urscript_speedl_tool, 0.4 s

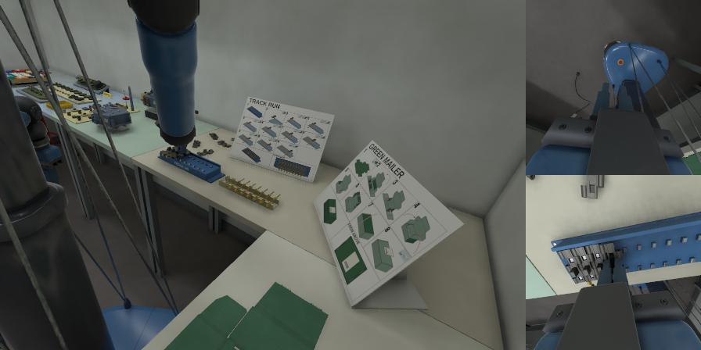R -304 479 1011, 0 100 0, 83 0 -56, 7. L -592 459 646, 0 100 0, 100 0 -7, 17. Base. Camera 547, 5 49 87, 100 -9 0

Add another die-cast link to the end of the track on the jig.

speedl(in_tool([0.000, -0.001, 0.023, 0.00, 0.00, 0.00]), a=5) # right
rq_move(254) # right
speedl(in_tool([0.000, 0.000, 0.000, 0.00, 0.00, 0.00]), a=5) # left
rq_move(209) # left
set_base([0.000, 0.000, 0.000])
